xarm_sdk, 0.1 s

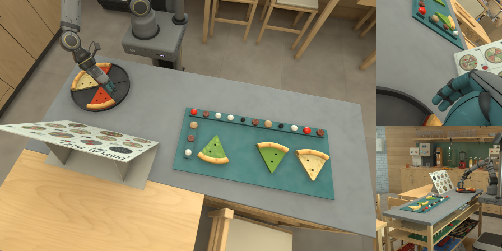R 478 -8 70, 0 3 -100, 54 84 2, 34, tips 13 16 105, 18 62 105, 4 62 105. Base. Camera 880 445 763, -40 -11 -91, -24 97 -1
arm.set_servo_cartesian([478.3, -8.5, 69.5, 178.7, -0.8, 147.4])
arm.set_gripper_position(359)
arm.move_thumb(13.1, 15.7, 104.7)
arm.move_index(17.6, 62.2, 105.3)
arm.move_middle(3.5, 62.4, 105.3)
base.move(0.0, 0.0, 0.0)

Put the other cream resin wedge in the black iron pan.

arm.set_servo_cartesian([491.7, 64.7, 69.4, 178.7, -0.8, 136.9])
arm.move_thumb(13.2, 15.4, 104.7)
arm.move_index(17.6, 62.3, 105.3)
arm.move_middle(3.6, 62.4, 105.2)
